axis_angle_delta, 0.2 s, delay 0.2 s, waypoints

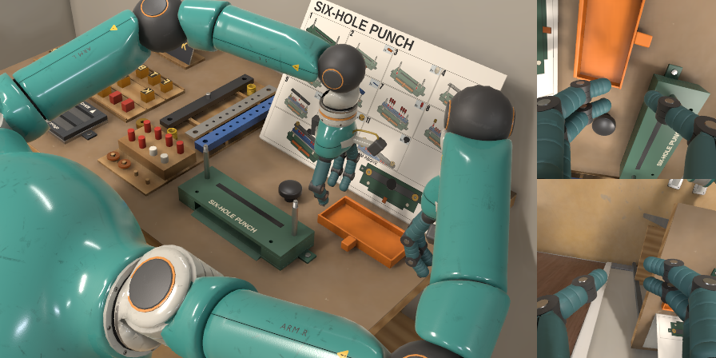R 381 -413 213, 0 0 -100, -25 97 0, 36, tips 0 -28 145, 12 25 146, -12 25 146. L 507 -119 96, 0 0 -100, -98 -22 0, 33, tips 0 27 144, 12 -23 145, -12 -23 145. Base. Camera -252 -721 909, 55 54 -64, 71 -71 1

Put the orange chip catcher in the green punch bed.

right position: 0.0 0.0 0.1; rotation: 0.10 -0.13 -0.99 0.6; gripper: 4.0; thumb: 0.0 -0.1 0.1; index: 0.0 0.3 0.1; middle: 0.0 0.3 0.1
left position: -0.8 -5.2 -3.5; rotation: 0.01 -0.02 -1.00 11.8; gripper: 4.3; thumb: 0.0 0.4 0.2; index: 0.0 -0.7 0.2; middle: 0.0 -0.7 0.2
base: 0.0 0.0 0.0
